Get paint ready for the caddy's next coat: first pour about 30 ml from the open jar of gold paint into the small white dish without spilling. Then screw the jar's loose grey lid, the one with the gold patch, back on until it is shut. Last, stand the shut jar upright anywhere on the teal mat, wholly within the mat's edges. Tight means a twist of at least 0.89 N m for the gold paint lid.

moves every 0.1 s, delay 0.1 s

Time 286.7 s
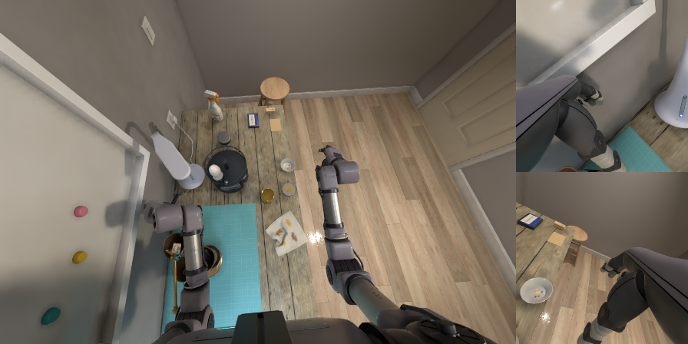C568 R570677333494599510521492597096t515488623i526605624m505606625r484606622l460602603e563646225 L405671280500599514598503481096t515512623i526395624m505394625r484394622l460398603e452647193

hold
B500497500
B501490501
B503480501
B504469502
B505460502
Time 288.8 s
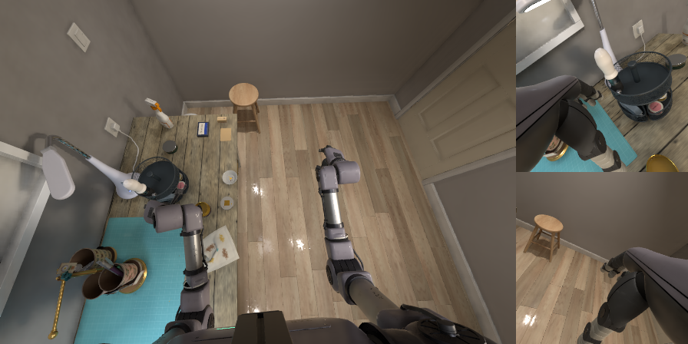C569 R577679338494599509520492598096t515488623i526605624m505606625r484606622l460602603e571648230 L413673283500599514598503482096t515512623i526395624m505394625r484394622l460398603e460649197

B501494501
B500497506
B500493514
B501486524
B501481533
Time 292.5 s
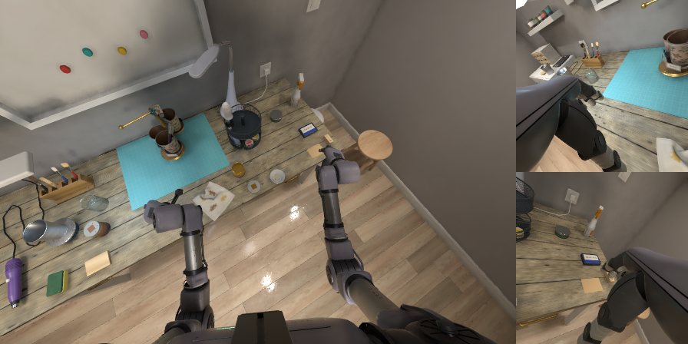C568 R572681335494599509520492598096t515488623i526605624m505606625r484602622l460601604e565650227 L408674281500599514598503482096t515512623i526395624m505394625r484394622l460398603e454650194

Rr505438461l512441488
Rr503456449l511444462
Rr501482461l506469452
Rr500497480
Rr500500492l500500490
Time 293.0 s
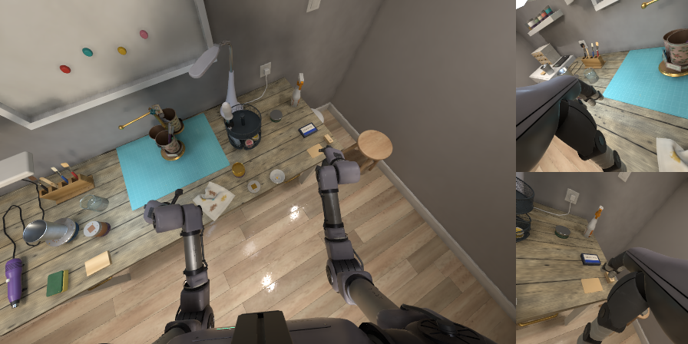C568 R572681335494599509520492598096t515488623i526605624m505606625r489540571l473537563e565650227 L407674281500599514598503482096t515512623i526395624m505394625r484394622l460398603e454650194

Rr500500495l500500496
Lr500501500
Lr502518501l501505503
Lr504548490l507532506
Lr505563461l512559488
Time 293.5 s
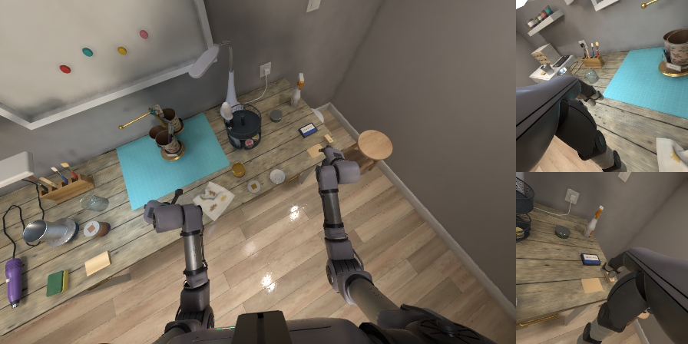C568 R572681335494599509520492598096t515488623i526605624m505606625r489540566l473537559e565650227 L407674281500599514598503482096t515512623i526395624m505394625r486415622l462407607e454650194

Lr503545449l511556462
Ll506531452
Lr500502480
Lr500500492l500500490
Lr500500495l500500496
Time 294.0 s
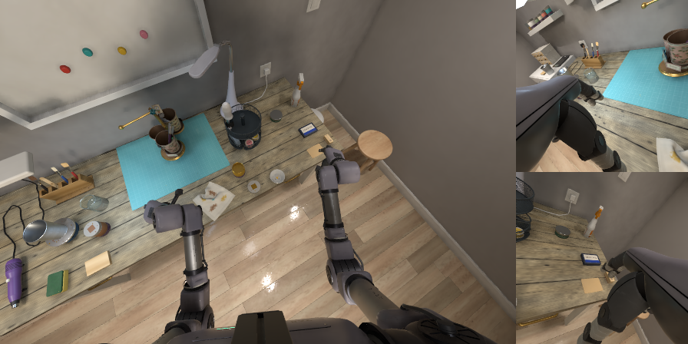C568 R572681335494599509520492598096t515488623i526605624m505606625r489540566l473537559e565650227 L407674281500599514598503482096t515512623i526395624m505394625r489460568l473463562e454650194

R497500501500499501500 L501502502502503502500
R494499502499499503500 L502504505504506504500
R491499503499498504500 L503506507506509505500
R489498505499497504500 L504506509508512506500
R487498505499497505500 L506506509509513507500
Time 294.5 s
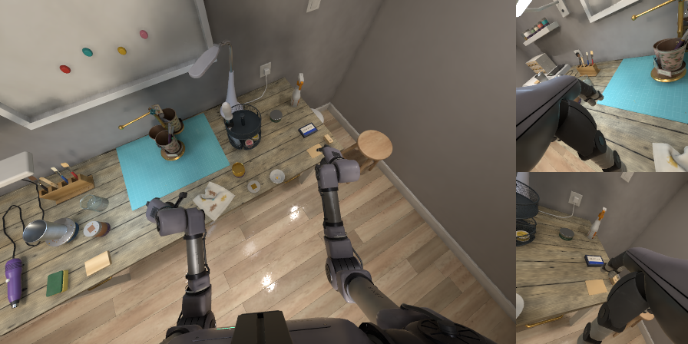C568 R568680336489599508518494598096t515488623i526605624m505606625r489540566l473537559e564649228 L408676284495597522595512470096t515512623i526395624m505394625r489460566l473463559e456649189

R486498506499497506500 L507505509510514508500
R485498506499497507500 L508504508509514507500
R484497506499496507500 L508503507509514507500
R484496506499496506500 L509502507509514508500
R484497505499496506500 L509502506509514508500
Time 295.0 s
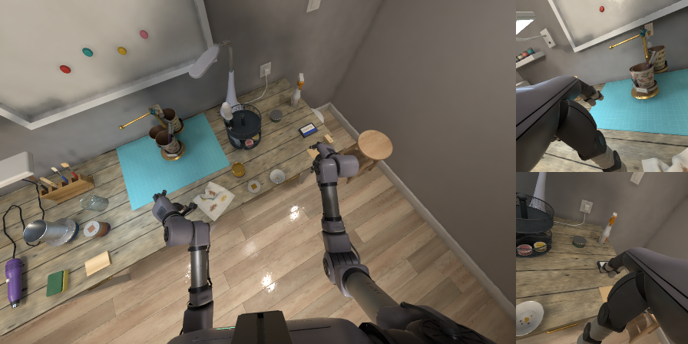C568 R560679339477597505512498599096t515488623i526605624m505606625r489540566l473537559e563649233 L412678289489591539581531451096t515512623i526395624m505394625r489460566l473463559e458647179

R484497506499496507500 L509501506508514507500
R483497506499496507500 L509500506507515507500
R484497506499496506500 L508499507507515507500
R484497506499496506500 L508500507507516507500
R484497506499496506500 L509500507506516507500
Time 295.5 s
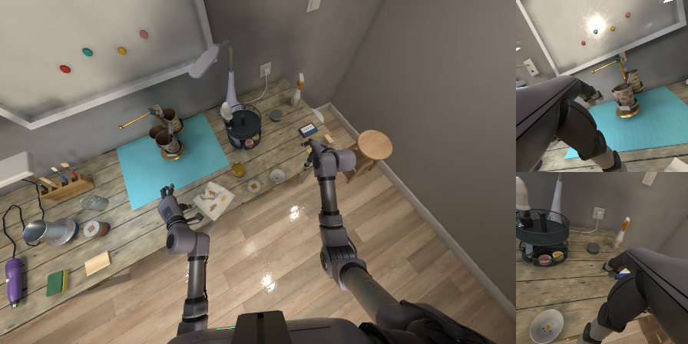C568 R550677342466594501505501600096t515488623i526605624m505606625r489540566l473537559e561647237 L417678293490584553561548437096t515512623i526395624m505394625r489460566l473463559e452646173

R484497505499496507500 L509500507506516507500
R484497505498496507500 L509499508505517506500
R484497505498496506500 L508500508504517505500
R483496507499496507500 L508499510503517505500
R483497506499496507500 L508498510503517505500e471499504
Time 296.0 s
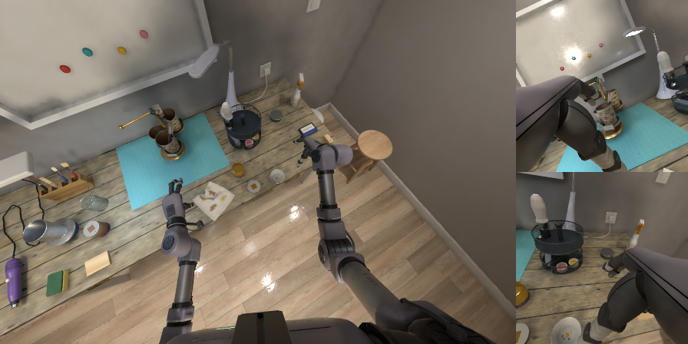C568 R541675344455589495497504600096t515488623i526605624m505606625r489540566l473537559e559646242 L422677298497579561534559426096t515512623i526395624m505394625r489460566l473463559e440645171

R485497505499496506500 L509497511503517505500e463498506
R484497505499496506500 L508498511502518505500e464497509
R483498506499496507500 L508497512500518504500e468499512
R484497506498496507500 L509496512500518504500
R484497505498496507500 L508495513500518504500
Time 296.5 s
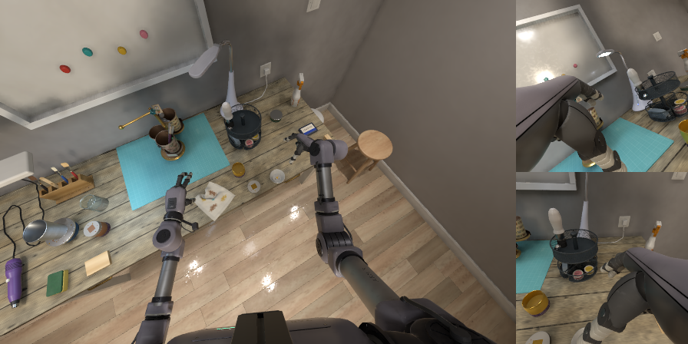C568 R532674347445583489489505599096t515488623i526605624m505606625r489540566l473537559e557644248 L428676303510578562504562422096t515512623i526395624m505394625r489460566l473463559e424644176

R485497505499496506500 L509494513499517504500
R484496505499496506500 L510493513498517505500
R484496505499496507500 L509493513498517505500
R484496505499496507500 L510492513497518505500
R484497505499497506500 L510491512497517505500
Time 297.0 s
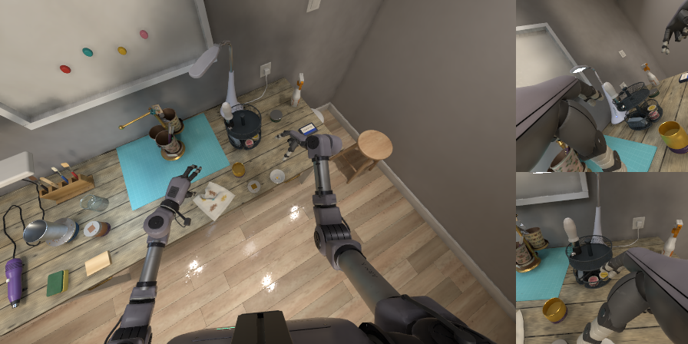C568 R523672349437576483481506598096t515488623i526605624m505606625r489540566l473537559e556641253 L433673310521581555474559423096t515512623i526395624m505394625r489460566l473463559e413643187

R483496505499497506500 L510490512496516505500
R484496504499496507500 L511490512496516506500
R485496505499496507500 L512490512496516507500
R484497505498496507500 L512490511496516507500
R484497504498497506500 L512489510495516506500
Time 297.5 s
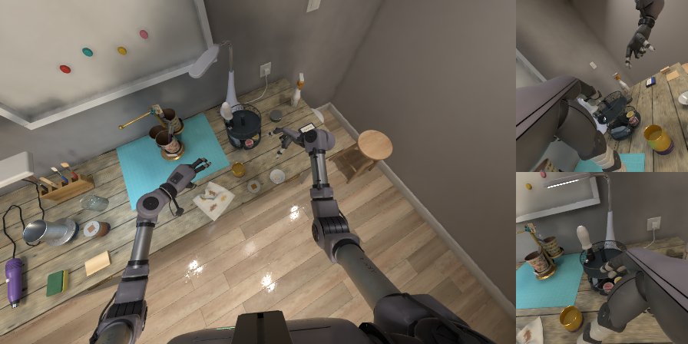C568 R514670351430567477473505596096t515488623i526605624m505606625r489540566l473537559e554638258 L439668315525587542446549431096t515512623i526395624m505394625r489460566l473463559e409643202

R484496504499497506500 L512489510495516507500
R484496504499496506500 L512489511496515507500
R483496505499496507500 L513489511496515508500
R483496505499497507500 L512489511495515508500
R483497503499497506500 L512489510495515508500
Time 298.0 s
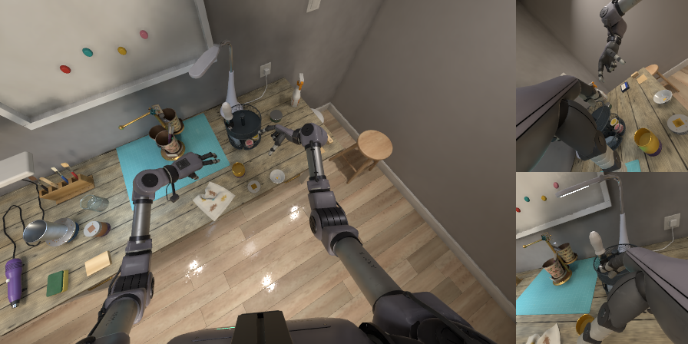C568 R505667353424558471467504594096t515488623i526605624m505606625r489540566l473537559e551634264 L446663320523593527423534446096t515512623i526395624m505394625r489460566l473463559e412642220

R483496503499497506500 L512488510495514509500
R483496504499496506500 L513488510495514509500
R483496504499497506500 L513489510495514508500
R483496503499497506500 L513488511494515508500
R485496502499497506500 L513487510494515508500
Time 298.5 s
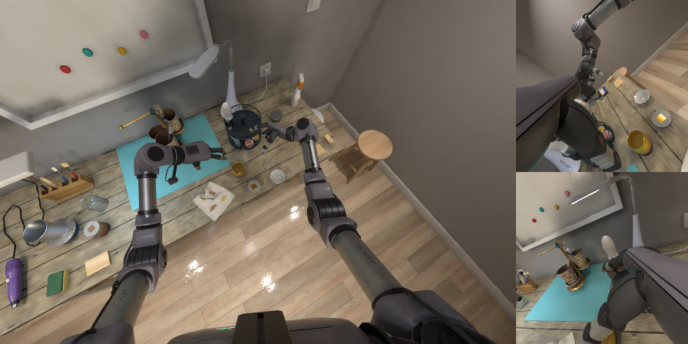C568 R496665355420549465461502592096t515488623i526605624m505606625r489540566l473537559e548629270 L452657325513598514407517467096t515512623i526395624m505394625r489460566l473463559e419638240

R487495502499498505500 L513485509494514508500
R489496501499499504500 L513485506494513508500
R490497501499499503500 L512486505494512507500
R491497501499499503500 L509488504495509505500
R492498501499499503500 L507490503496507504500
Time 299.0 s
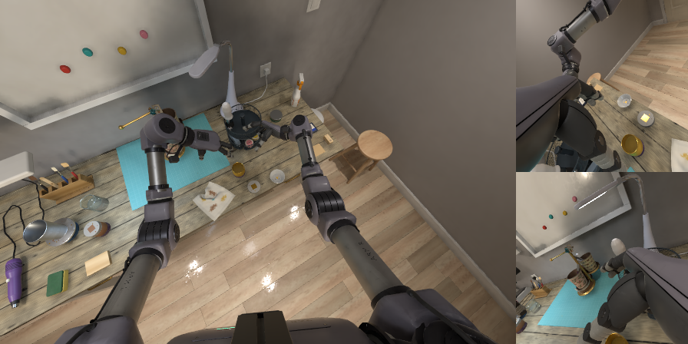C568 R490663356418542461458500591096t515488623i526605624m505606625r489540566l473537559e546625274 L458650328502600502401502488096t515512623i526395624m505394625r489460566l473463559e428631255

L504494501498504502500
R499499500
hold
hold
R500501500
R500503500 L500502500
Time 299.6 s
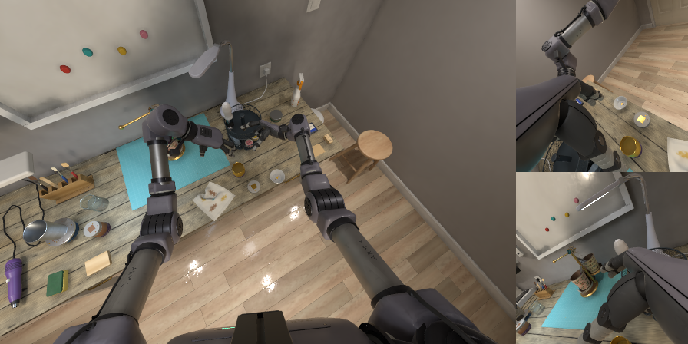C568 R489662356417541461457500590096t515488623i526605624m505606625r489540566l473537559e546624274 L459648328500600500400500491096t515512623i526395624m505394625r489460566l473463559e430630258

R500507500e500506501 L500507500e500506501
R500512500e500513500 L500513500e500513501
R500517500e500519500 L500517500e500518501
R500521500e500519501 L500521500e500520500
R500525500e500518503 L500525500e501522499
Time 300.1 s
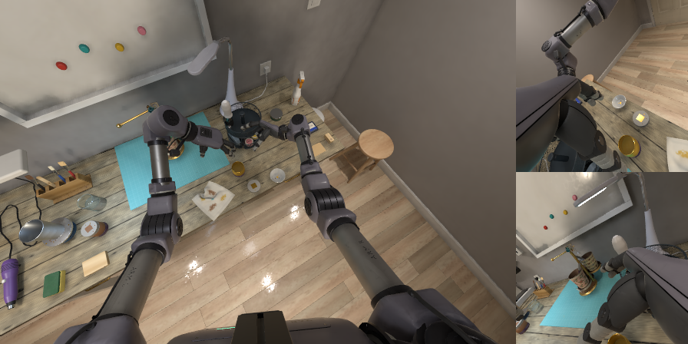C568 R495667353417541462458500591096t515488623i526605624m505606625r489540566l473537559e552628271 L465653326500600500400500492096t515512623i526395624m505394625r489460566l473463559e435635256

R500525500e501518503 L500526500e501522499
R500522500e500519502 L500522500e501521500
R500519501e500521500 L500518500e500520501
R500519500e500521500 L500519500e500520501
R500520500e500520500 L500520500e500520501
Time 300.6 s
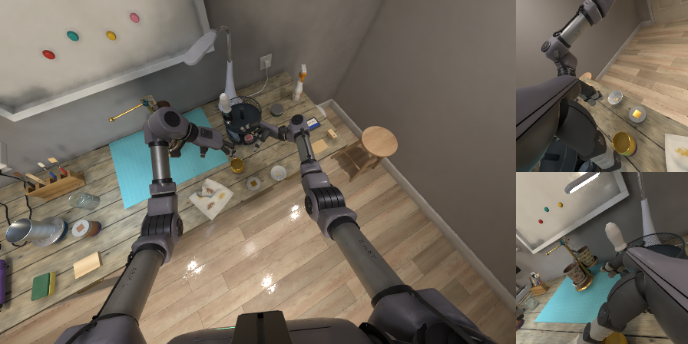C568 R490667355417540461457500590096t515488623i526605624m505606625r489540566l473537559e548627275 L460653328501600500400500491096t515512623i526395624m505394625r489460566l473463559e431634257

R500521500e500520500 L500521500e500521500
R500519500e500520500 L500519500e500520501
R500520500e500520501 L500521500e500520501
R500521500e500520501 L500521500e500520500
R500519500e500520500 L500519500e500520501
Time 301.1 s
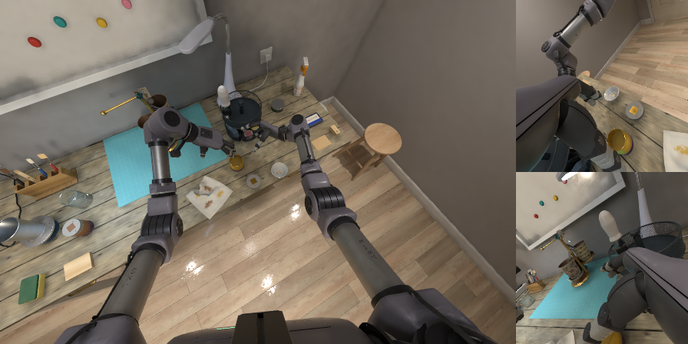C569 R488665351417540461457500590096t515488623i526605624m505606625r489540566l473537559e546625271 L458651324500600500400500491096t515512623i526395624m505394625r489460566l473463559e429632253

R500518500e500521500 L500518500e500520501
R500520500e500520500 L500519500e500520501
R500522500e500520501 L500522500e500521500
R500520500e500521500 L500520500e500520501
R500519500e500520500 L500520500e500520501
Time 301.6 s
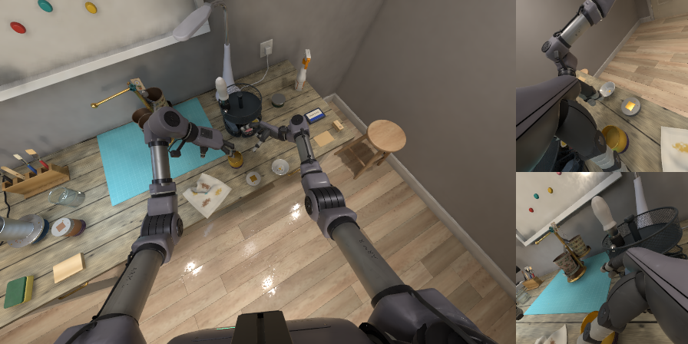C569 R489668353417540461457500590096t515488623i526605624m505606625r489540566l473537559e546628273 L458654326500600500400500491096t515512623i526395624m505394625r489460566l473463559e429635255

R500519500e500520500 L500519500e500520501
R500520500e500521500 L500520500e500520501
R500520500e500520500 L500520500e500520501
R500520500e500520500 L500520500e500520501
R500518500e500521500 L500518500e500520501
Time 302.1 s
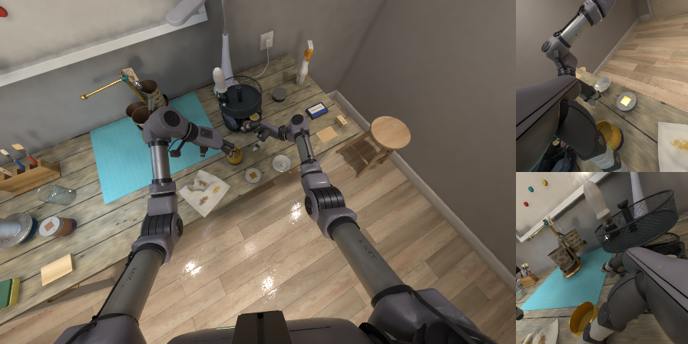C568 R492666354417540461457500590096t515488623i526605624m505606625r489540566l473537559e550626274 L462652327500600500400500491096t515512623i526395624m505394625r489460566l473463559e433633256

R500514500e500523498 L500514500e500519502
R500510500e500518498 L500509500e500513502
Re500508499
hold
hold
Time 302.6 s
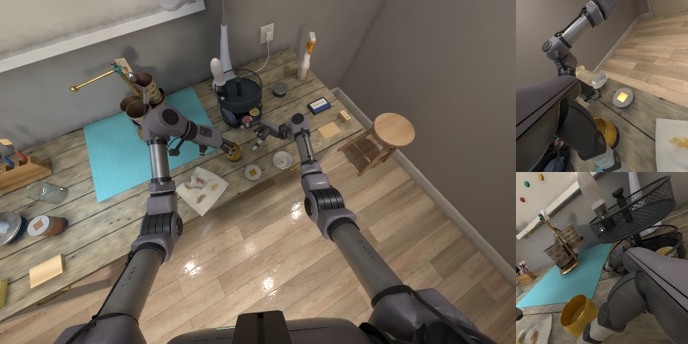C569 R492663355417541461457500590096t515488623i526605624m505606625r489540566l473537559e550625274 L462649328501600500400501491096t515512623i526395624m505394625r489460566l473463559e433631257

hold
R492508495500498500500t500502501i500499501m500498500
R483516490500497500500t500501500i500499500m500499500 L500501500
R475522486500497500500t500510503i500495502m500495501r500500499l500501499
R474523485501498500500t500502501i500499500m500497500r500499500l500501500
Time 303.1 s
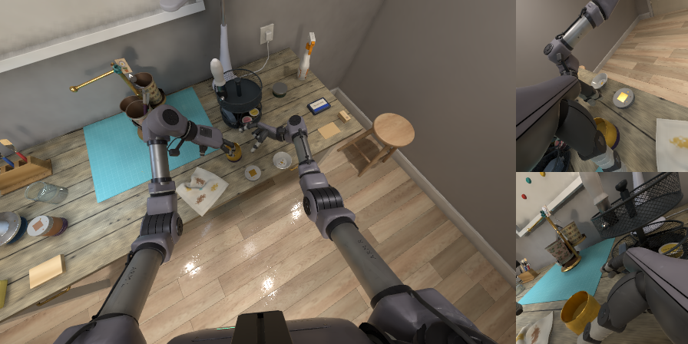C569 R487668352418540458455500589096t515489623i526602625m505605625r489540566l473537559e546624275 L462650328500600500400500491096t515512623i526395624m505394625r489460566l473463559e433631257

R474521486501498500500r500500501
R477517488r500500501l500500501
R480513490
R486510492
R492505496
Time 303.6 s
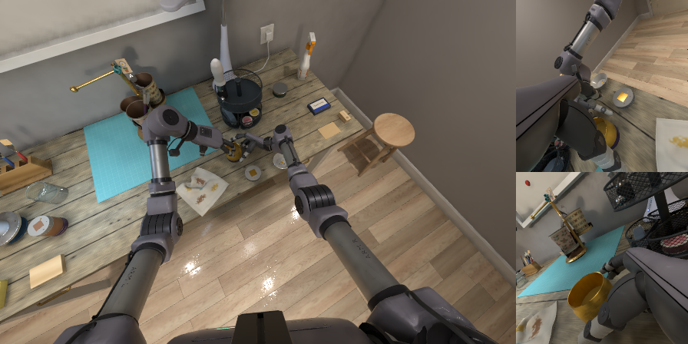C569 R475677346419540457453499588096t515492624i526602625m505602625r489540567l473538560e541622275 L462650328500600500400500491096t515512623i526395624m505394625r489460566l473463559e433631257

R497502499
hold
hold
Rt500502500i500497500m500498500 Lt500498501i500501501m500502500
Rt500506500i499494500m500495500 Lt500499500i500501500m500501500
Lt500490503i500505502m500505501r500500499l500499499
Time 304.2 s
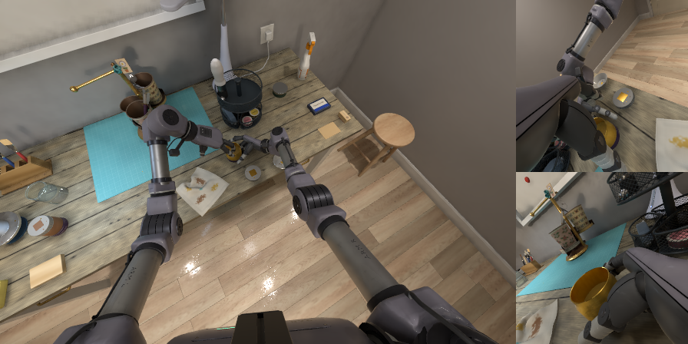C569 R474678345419541457453499588093t515493624i525600625m505601625r489540567l473538560e540621275 L462650328500600500400501491096t515511623i526396625m505395625r489460566l473463559e433631257

Rt500505500i499495500m500495500 Lt500498501i500501500m500503500r500501500l500499500
Rt500505500i499495500m500495500 Lr500500501
Rt500506500i499494500m500495500 Lr500500501l500500501
Rt500506500i499495500m500495500
Rt500506500i499494500m500495500
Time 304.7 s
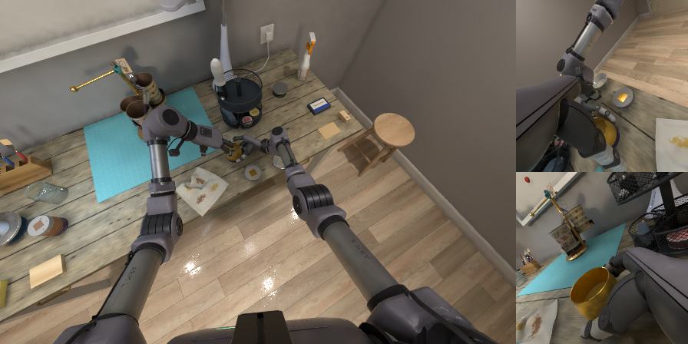C569 R474678345419541457453499588076t515502624i525591625m505593625r489540567l473538560e540621275 L462650328500600500400500491095t515508624i526398625m505398625r489460567l473462559e433631257

Rt500506500i500500501m500495500
Rt500501500i500501500m500495500
Rt500507500i500495500m500497500r500500499
Rt501522499i499487500m500490499r500500497l500500498
Rt502536495i499481499m500483497
Rt502539493i499481499m500481497r500500497l500500497
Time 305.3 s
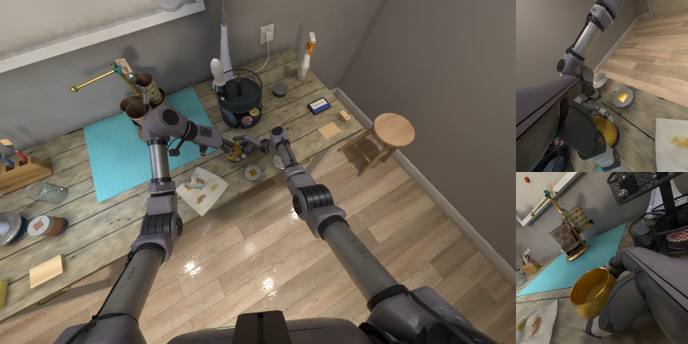C569 R474678345419541457453499588067t515507624i524588626m505589625r489540564l473538558e540621275 L462650328500600500400500491096t515509624i526398625m505398625r489460567l473462560e433631257

R500498500t502540492i498480498m500480496r500500497
R500488500r500500497l500500498
R502476500t504539492r500500497l500500498
R514469500500499499500r500500497l500500498
R528470502501498498500
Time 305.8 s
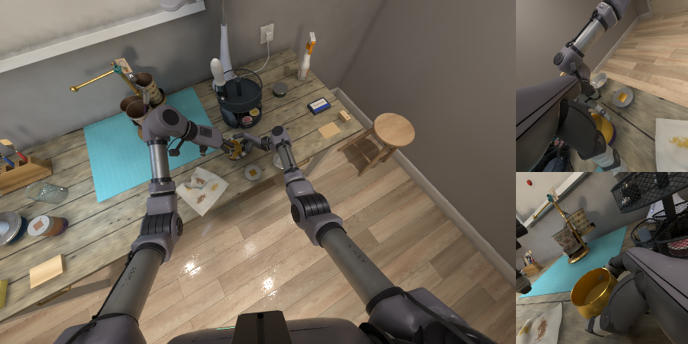C569 R476670345420541457452500588066t513508624i524587625m505589625r489540560l473538555e540629268 L462650328500600500400500491096t515509624i526398625m505398625r489460567l473462560e433631257

R542480503502496497500r500501497l500501498
R550490502502495497500
R553496502502494497500
R552497502503494497500t506539492r500501499l500501498 L502501500500501501500
R554496503503495497500 L510508498500503501500
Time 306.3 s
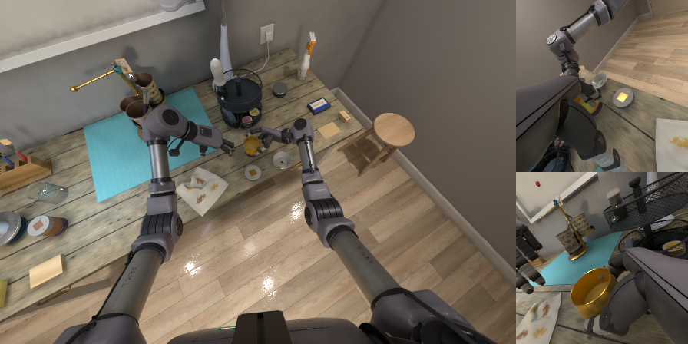C569 R501665346427548452445499584066t514508624i524587625m505589625r488541557l473539553e554631269 L462650328500600500400500491096t515509624i526398625m505398625r489460567l473462560e433631257

R553497502502495496500 L521516496500505500500
R553497502502495496500r500501499l500501499 L528523493500506500500
R552497502503495496500 L531524493500507500500
R552497502503494496500 L532525494500507500500
R551497502503494495500 L533525494500507500500
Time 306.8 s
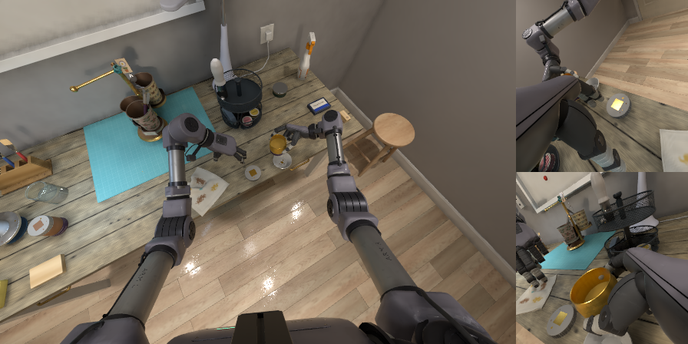C569 R529663347435556449438499578066t515508624i524588625m505589625r488543555l472540551e570626274 L476661325500600500400500503096t515509624i526398625m505398625r489460567l473462560e444635255

R543499501506496492500 L533526493500507500500
R531501499509497488500 L533526493500507500500
R514505497511498486500 L530527492500507500500
R502506498511499486500t502541491i498477498m500478496 L526526494500507500500
R496505498511499487500 L519526496500505500500
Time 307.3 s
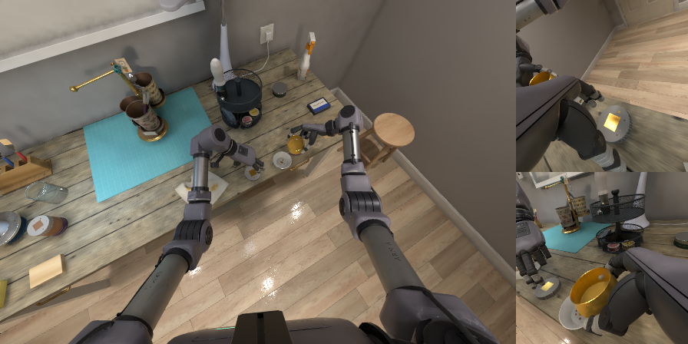C569 R543666347451575456434501575066t515508624i524587625m505589625r488543555l472540551e574628271 L492675322500600499401500516096t515509624i526398625m505398625r489460567l473462560e456636253

R497504499511500488500 L513524498
R497503499509500491500 L506521499501501500500
R498503498506500493500 L502516499
R499501499503500496500 L500509500
hold
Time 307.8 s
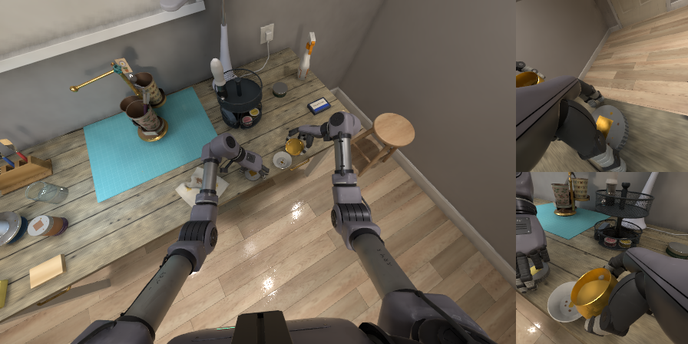C569 R543668346463587467434500575066t513508624i524587625m505589625r488543555l472540551e571633265 L496685321500600500402500518096t515509624i526398625m505398625r489460567l473462560e458636252

hold
R500500501
hold
hold
hold
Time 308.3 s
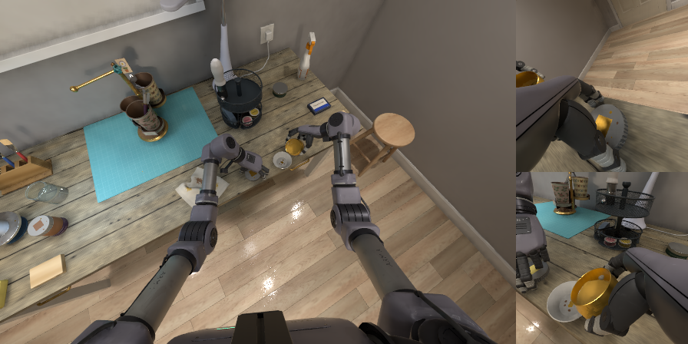C569 R543668346463587467434500575066t513508624i524587625m505589625r488543555l472540551e571633265 L496685321500600500402500518096t515509624i526398625m505398625r489460567l473462560e458636252

hold
hold
hold
hold
hold
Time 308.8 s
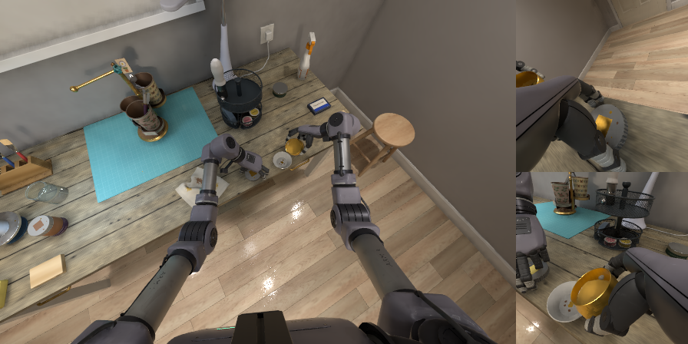C569 R543668346463587467434500575066t513508624i524587625m505589625r488543555l472540551e571633265 L496685321500600500402500518096t515509624i526398625m505398625r489460567l473462560e458636252

hold
hold
hold
hold
hold
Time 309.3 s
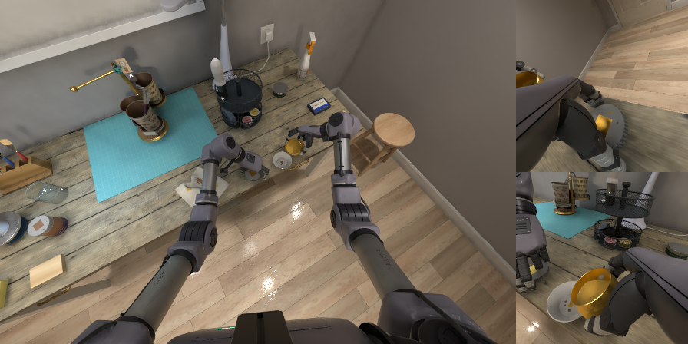C569 R543668346463587467434500575066t513508624i524587625m505589625r488543555l472540551e571633265 L496685321500600500402500518096t515509624i526398625m505398625r489460567l473462560e458636252

hold
hold
hold
hold
hold
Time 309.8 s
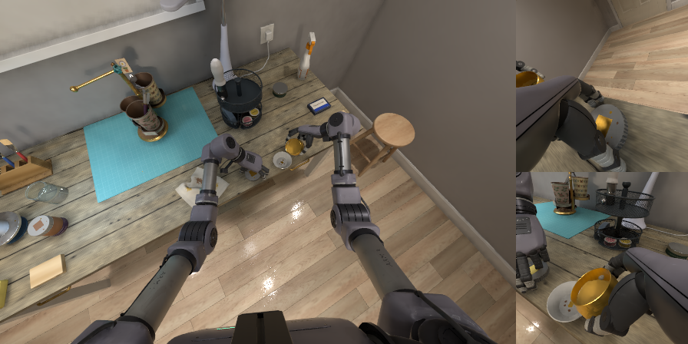C569 R543668346463587467434500575066t513508624i524587625m505589625r488543555l472540551e571633265 L496685321500600500402500518096t515509624i526398625m505398625r489460567l473462560e458636252

hold
hold
hold
hold
hold
